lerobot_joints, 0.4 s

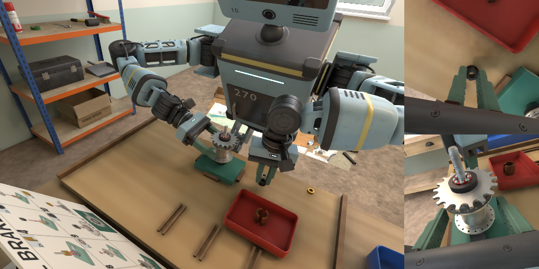R joints 118 48 -104 122 -37 16 -68, 414 -1 93, -2 94 -34, 100 3 0, 74. L joints 135 40 -104 122 -83 80 99, 419 148 56, -1 0 -100, 31 -95 0, 16. Torso joints 361. Base. Camera 874 200 495, -70 -40 -59, -53 84 6
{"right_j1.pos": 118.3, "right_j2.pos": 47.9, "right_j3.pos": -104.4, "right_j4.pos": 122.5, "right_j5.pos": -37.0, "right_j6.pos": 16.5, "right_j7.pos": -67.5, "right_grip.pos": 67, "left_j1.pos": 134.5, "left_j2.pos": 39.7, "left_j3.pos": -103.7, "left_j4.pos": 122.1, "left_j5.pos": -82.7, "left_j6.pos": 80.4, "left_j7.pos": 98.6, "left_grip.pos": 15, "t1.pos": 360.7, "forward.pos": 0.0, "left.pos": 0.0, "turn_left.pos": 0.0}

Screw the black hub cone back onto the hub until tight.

{"right_j1.pos": 119.3, "right_j2.pos": 59.0, "right_j3.pos": -99.5, "right_j4.pos": 124.5, "right_j5.pos": -33.9, "right_j6.pos": 27.1, "right_j7.pos": -69.1, "right_grip.pos": 67, "left_j1.pos": 143.2, "left_j2.pos": 33.9, "left_j3.pos": -98.8, "left_j4.pos": 117.1, "left_j5.pos": -70.7, "left_j6.pos": 85.5, "left_j7.pos": 110.6, "left_grip.pos": 0, "t1.pos": 359.2, "forward.pos": 0.0, "left.pos": 0.0, "turn_left.pos": 0.0}
